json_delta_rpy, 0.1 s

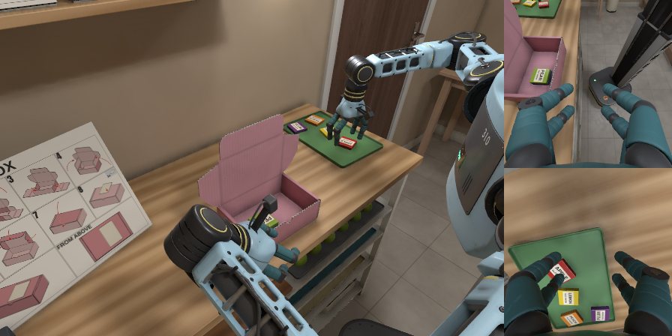R 367 -361 93, 0 1 -100, 69 73 1, 73, tips 19 -45 131, 19 45 131, -19 45 131, -19 -45 131. L 409 214 166, -33 -63 -70, -89 46 0, 40, tips 19 28 131, 19 -28 131, -19 -28 131, -19 28 131. Base. Camera 309 592 659, 30 -73 -61, -93 -38 1

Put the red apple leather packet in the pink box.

{"right": {"position": {"x": -0.1, "y": -23.7, "z": -3.1}, "rotation": {"roll": 0.1, "pitch": 0.0, "yaw": 6.8}}, "left": {"grip": 0.36}}
